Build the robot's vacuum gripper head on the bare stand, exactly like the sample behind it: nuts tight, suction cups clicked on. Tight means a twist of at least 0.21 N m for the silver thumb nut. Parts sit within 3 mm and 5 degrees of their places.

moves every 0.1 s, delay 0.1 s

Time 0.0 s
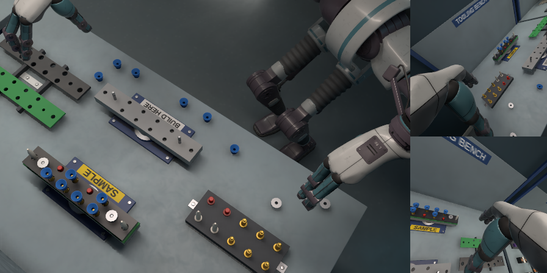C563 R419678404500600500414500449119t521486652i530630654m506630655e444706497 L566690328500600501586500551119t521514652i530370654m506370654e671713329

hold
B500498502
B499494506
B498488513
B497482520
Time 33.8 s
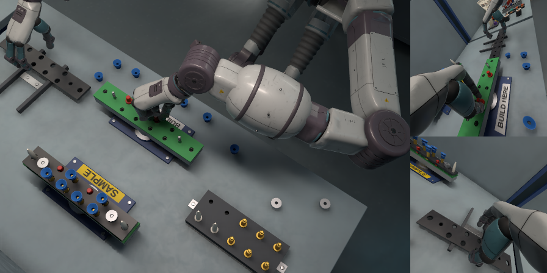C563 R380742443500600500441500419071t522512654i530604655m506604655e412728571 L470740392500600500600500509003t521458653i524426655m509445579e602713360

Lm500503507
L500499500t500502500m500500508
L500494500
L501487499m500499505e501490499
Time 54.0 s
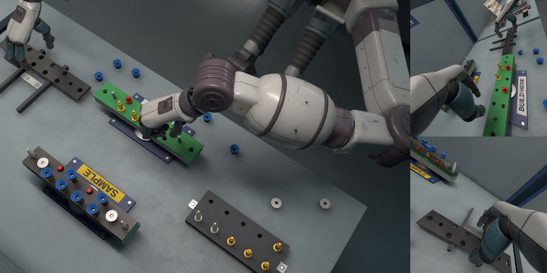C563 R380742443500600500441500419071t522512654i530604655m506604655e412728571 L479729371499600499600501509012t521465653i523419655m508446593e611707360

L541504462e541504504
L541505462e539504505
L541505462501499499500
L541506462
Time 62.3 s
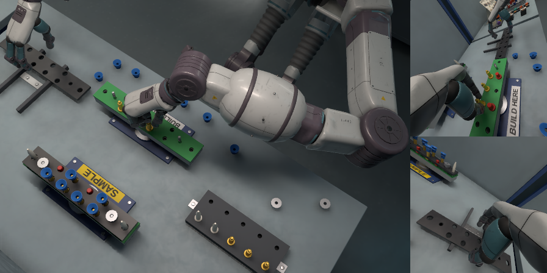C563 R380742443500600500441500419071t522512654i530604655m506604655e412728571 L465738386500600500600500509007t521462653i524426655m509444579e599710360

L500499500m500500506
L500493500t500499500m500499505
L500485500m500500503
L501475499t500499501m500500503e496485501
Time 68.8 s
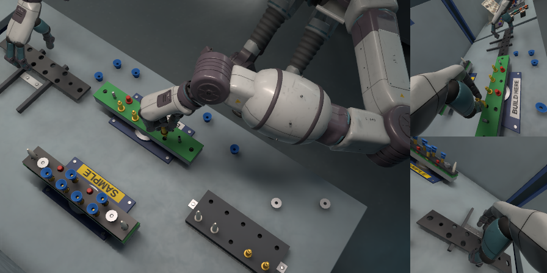C563 R380742443500600500441500419071t522512654i530604655m506604655e412728571 L476731379500600500600500509000t521456653i524429655m509444578e610707360

Lt502495499
hold
hold
hold
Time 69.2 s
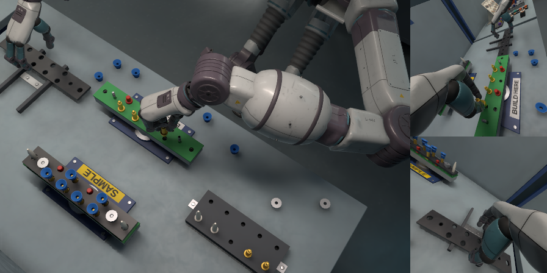C563 R380742443500600500441500419071t522512654i530604655m506604655e412728571 L476731379500600500600500508000t522457653i524428654m509444578e610707360

hold
hold
L501500500
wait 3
L500501500
L501503499
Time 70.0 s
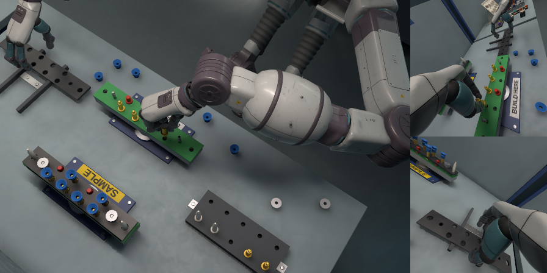C563 R380742443500600500441500419071t522512654i530604655m506604655e412728571 L476731379500600500600500508000t522457653i524428654m509444578e611707360

L500507498
L497510497
L497511498
L499510499
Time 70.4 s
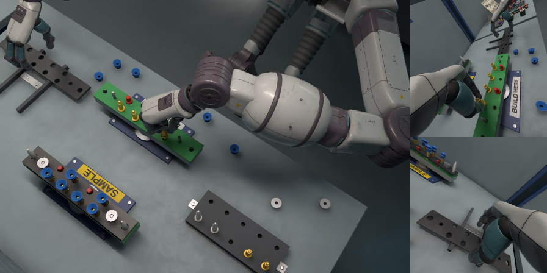C563 R380742443500600500441500419071t522512654i530604655m506604655e412728571 L476734378500600500600500508000t522457653i524428654m509444578e611709360

L501510500
L501509501t500496499i500504499
L501506501t500499500i500501500
Lt500501500i500499500
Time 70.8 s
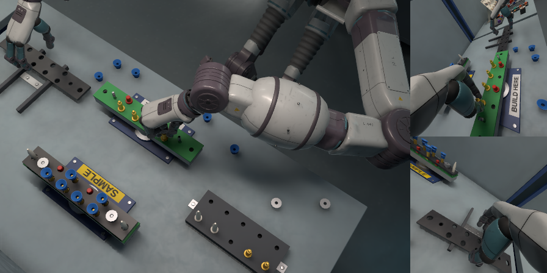C563 R380742443500600500441500419071t522512654i530604655m506604655e412728571 L476738378500600500600500508000t522457653i524428654m509444578e611711360

hold
Lt500501500i500499500
Lt500501500i500499500
Lt500503500i499497500
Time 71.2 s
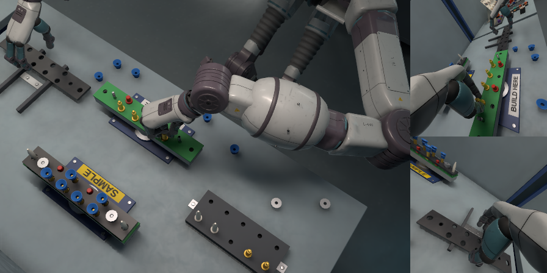C563 R380742443500600500441500419071t522512654i530604655m506604655e412728571 L476739378500600500600500508003t522458653i524427654m509444578e611711360

Lt500506500i499493500m500502503
Lt500506500m500500505
Lm500501506
L500498500m500502506
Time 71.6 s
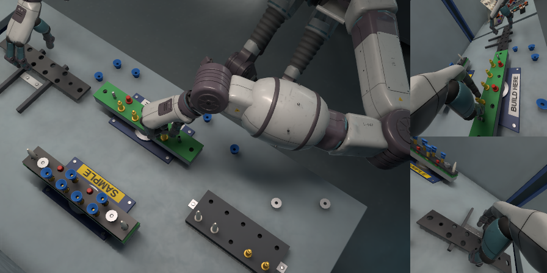C563 R380742443500600500441500419071t522512654i530604655m506604655e412728571 L476739378500600500600500508010t521463653i523421654m509445581e611711360

L500493500m500501508
L500486500
L501476498m499499506
L504470494e499483500
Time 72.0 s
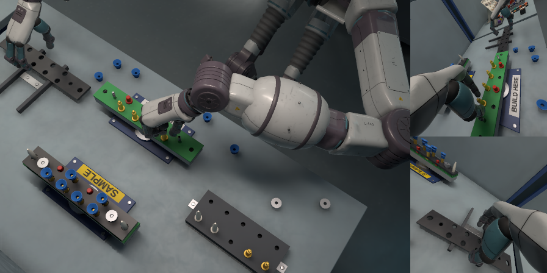C563 R380742443500600500441500419071t522512654i530604655m506604655e412728571 L476736378499600500600501508012t521464653i523419655m509446589e611710360

L512476483e510486500
L521489472m500500501
L528500462
L532504456500499499500
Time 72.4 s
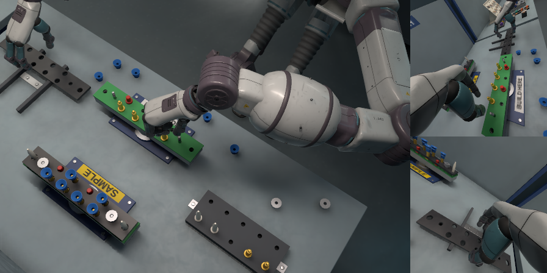C563 R380742444500600500441500419071t522512654i530604655m506604655e412728571 L480727372500600500600501508012t521465653i523419655m508446593e615706360

L533505454e532503503
L533504454e528502503
L532504455e528503504
L532505455e524504504
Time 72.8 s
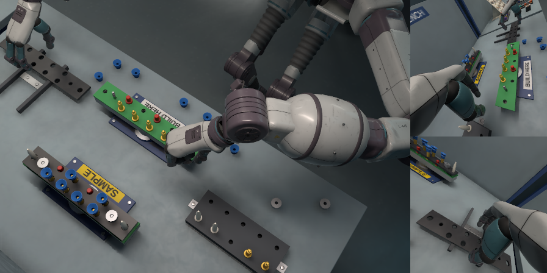C563 R380742443500600500441500419071t522512654i530604655m506604655e412728571 L494728353500600500600500509012t521465653i523419655m508446593e628708361

L533505454e521502504
L533506455e519504504
L532505455e517503504
L532506455e513502503
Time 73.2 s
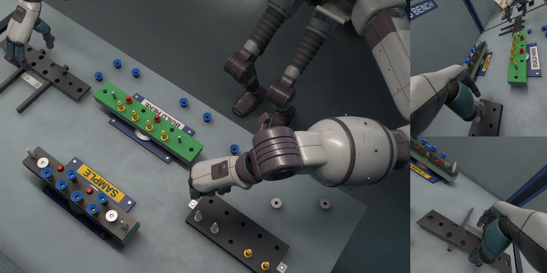C563 R380742443500600500441500419071t522512654i530604655m506604655e412728571 L508731334500600500600500509012t521465653i523419655m508446593e637709363

L532508455500500499500e511502503
L531509457e508502502
L527510463e507503502
L521510470500500500500e504503501
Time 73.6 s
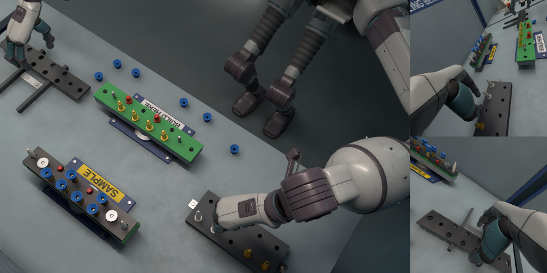C563 R380742443500600500441500419071t522512654i530604655m506604655e412728571 L521733315500600500600500509012t521465653i523419655m508446593e642710364

L515508478
L510506486
L505504493
hold
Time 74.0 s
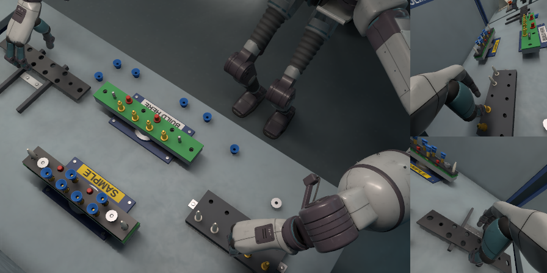C563 R380742443500600500441500419071t522512654i530604655m506604655e412728571 L528737305500600500600500509012t521465653i523419655m508446593e643712365

hold
hold
hold
L501505500
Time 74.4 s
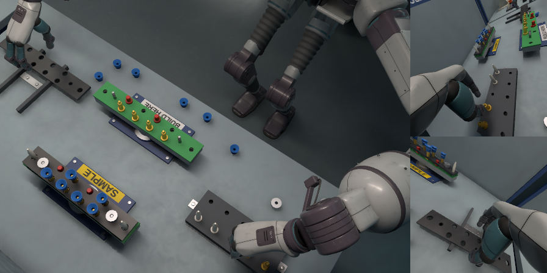C563 R380742443500600500441500419071t522512654i530604655m506604655e412728571 L528737304500600500600500509012t521465653i523419655m508446593e643712365

L501512500
L501520499
L500524499t500499500
L500522500t500495500i500504500
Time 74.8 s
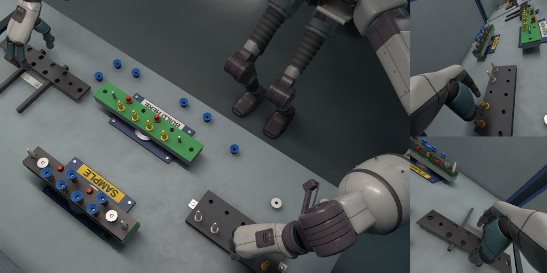C563 R380742443500600500441500419071t522512654i530604655m506604655e412728571 L529743304500600500600500509012t521465653i523419655m508446593e644714365

L500515500
L500507500500501500500
Lt500496500i501504500
Lt500496500i501504500
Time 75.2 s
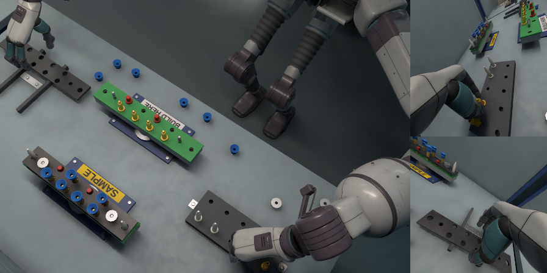C563 R380742443500600500441500419071t522512654i530604655m506604655e412728571 L529749304500600500600500509005t522460653i524423655m508446593e645716365

Lt500496500
Lt500496500i500504500
Lt500501500i500504500
L500499500t500496499i500504499m500500499
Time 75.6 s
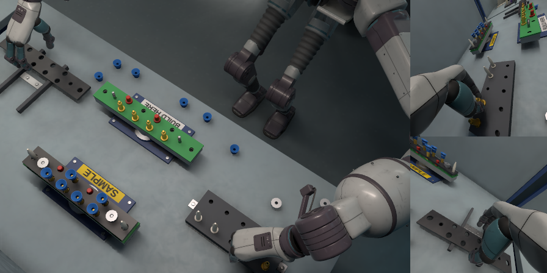C563 R380742443500600500441500419071t522512654i530604655m506604655e412728571 L528749304500600500600500509000t522457653i524426655m508446593e645716365

L500493500t501490497i502509497m500500496
L499485502t501484495i502512495e499492499
L494474509m500500496e498488499
L488467518t502485495i502513495m500500496e495488498
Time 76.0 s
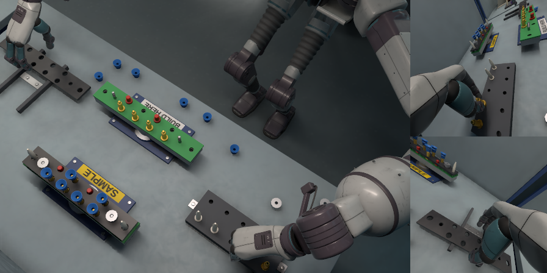C563 R380742443500600500441500419071t522512654i530604655m506604655e412728571 L528745305500600500600500509000t521455653i524428654m508446589e645715365

L479469529m500500496e494489498
L473476537m500500496
L469482543m500500496
L468485544500500500500
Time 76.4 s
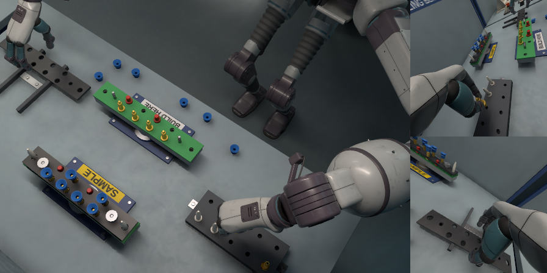C563 R380742443500600500441500419071t522512654i530604655m506604655e412728571 L519733318500600500600500509000t521455653i525428654m508445585e642711364

L468487545m500500496e488493497
L469488545
L468488546m500499497
L468488545
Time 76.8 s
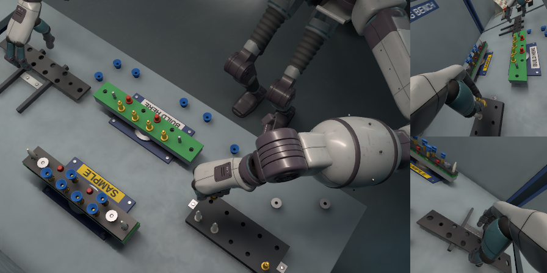C563 R380742443500600500441500419071t522512654i530604655m506604655e412728571 L506728337501600499600499509000t521455653i525428654m508445581e636708363

L467488545e477492496
L468488545e475490496
L468487546500500501500e474490497
L468489546
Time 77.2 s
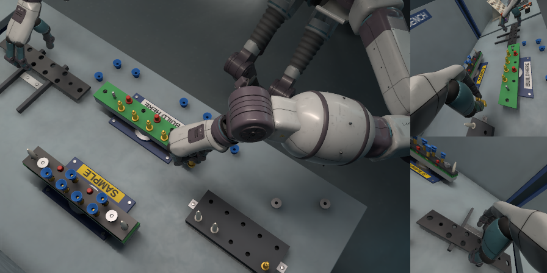C563 R380742443500600500441500419071t522512654i530604655m506604655e412728571 L492723356501600500600499508000t521455653i525428654m508444579e626705361

L468489545
L468493545
L467494546e463489500
L467497546
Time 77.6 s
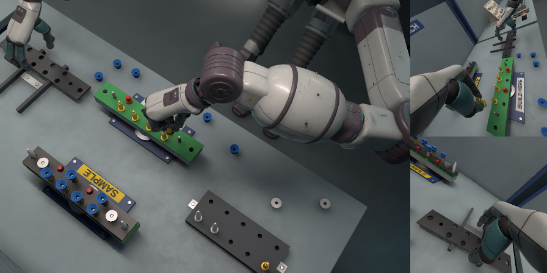C563 R380742443500600500441500419071t522512654i530604655m506604655e412727571 L479719375500600500600500508000t521455653i525428654m508444579e613702360

L468504546
L469512544
L474522536500499501500e472504503
L480528528
